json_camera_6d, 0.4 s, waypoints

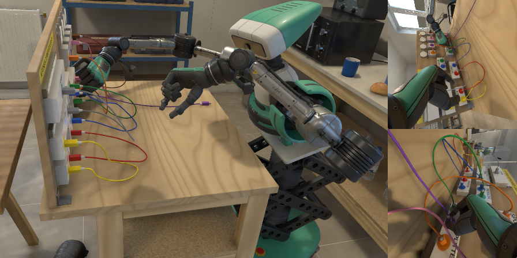R -385 -124 1167, -77 62 13, 26 50 -82, 3, tips 16 33 124, 16 56 126, 6 45 63, -10 43 56, -22 42 51. L -64 -49 854, -63 77 -2, 57 45 -69, 18, tips 15 -24 124, 15 -70 125, 6 -44 74, -10 -40 66, -22 -39 60. Base. Camera 569, 9 -86 -50
{"right": {"position": [-0.385, -0.124, 1.167], "rotation": [0.580, 0.599, 0.553, 0.264, 0.504, -0.823], "gripper": 0.003, "thumb": [0.016, 0.033, 0.124], "index": [0.016, 0.056, 0.126], "middle": [0.006, 0.045, 0.063], "ring": [-0.010, 0.043, 0.056], "little": [-0.022, 0.042, 0.051]}, "left": {"position": [-0.064, -0.049, 0.854], "rotation": [0.518, 0.449, 0.728, 0.573, 0.450, -0.685], "gripper": 0.018, "thumb": [0.015, -0.024, 0.124], "index": [0.015, -0.070, 0.125], "middle": [0.006, -0.044, 0.074], "ring": [-0.010, -0.040, 0.066], "little": [-0.022, -0.039, 0.060]}, "base": [0.000, 0.000, 0.000]}

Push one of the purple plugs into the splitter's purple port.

{"right": {"position": [-0.390, -0.123, 1.167], "rotation": [0.578, 0.601, 0.552, 0.262, 0.504, -0.823], "gripper": 0.000, "thumb": [0.017, 0.048, 0.119], "index": [0.018, 0.042, 0.120], "middle": [0.006, 0.045, 0.063], "ring": [-0.010, 0.043, 0.055], "little": [-0.021, 0.041, 0.051]}, "left": {"position": [-0.065, -0.049, 0.854], "rotation": [0.519, 0.448, 0.728, 0.573, 0.450, -0.685], "gripper": 0.018, "thumb": [0.015, -0.023, 0.124], "index": [0.015, -0.070, 0.125], "middle": [0.006, -0.044, 0.074], "ring": [-0.010, -0.041, 0.065], "little": [-0.021, -0.039, 0.060]}, "base": [0.000, 0.000, 0.000]}
